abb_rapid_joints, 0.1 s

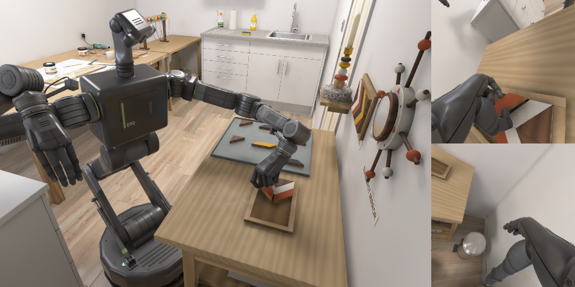R joints 126 88 -73 132 -84 97 -136, 333 -341 257, 0 0 -100, 100 0 0, 96, tips 15 -12 123, 21 106 124, 4 106 125, -13 107 122, -28 104 102. L joints 84 32 -69 58 110 -87 -90, 588 181 38, 13 -5 -99, 35 94 0, 13, tips 17 -27 107, 18 -65 109, 6 -45 63, -10 -42 56, -22 -42 51. Torso joints 213. Base. Camera 964 -464 663, -59 61 -53, 71 71 2
T_ROB_R: MoveAbsJ [125.8,88.4,-73.0,132.3,-84.2,96.7,-135.8], vmax, fine, tool0;
T_ROB_R: g_MoveTo 96.0;
T_ROB_R: Set_thumb [15.0,-12.0,123.1];
T_ROB_R: Set_index [21.1,105.6,124.2];
T_ROB_R: Set_middle [4.0,106.3,125.3];
T_ROB_R: Set_ring [-12.5,106.7,121.6];
T_ROB_R: Set_little [-28.1,104.4,102.2];
T_ROB_L: MoveAbsJ [84.0,32.1,-69.0,57.5,110.0,-86.9,-90.1], vmax, fine, tool0;
T_ROB_L: g_MoveTo 12.9;
T_ROB_L: Set_thumb [17.4,-26.9,107.1];
T_ROB_L: Set_index [17.8,-65.0,108.6];
T_ROB_L: Set_middle [6.5,-44.6,63.0];
T_ROB_L: Set_ring [-10.4,-42.4,56.1];
T_ROB_L: Set_little [-21.9,-41.7,50.7];
Set_torso [212.8];
Set_base [0.0,0.0,0.0];

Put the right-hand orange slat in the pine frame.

T_ROB_L: MoveAbsJ [83.5,31.5,-69.1,56.2,109.8,-86.5,-89.9], vmax, fine, tool0;
T_ROB_L: g_MoveTo 0.0;
T_ROB_L: Set_thumb [16.9,-30.8,104.9];
T_ROB_L: Set_index [18.9,-58.3,105.8];
T_ROB_L: Set_middle [6.5,-44.6,62.9];
T_ROB_L: Set_ring [-10.6,-42.6,55.8];
T_ROB_L: Set_little [-21.5,-41.7,50.6];
Set_base [-0.1,-0.2,0.0];
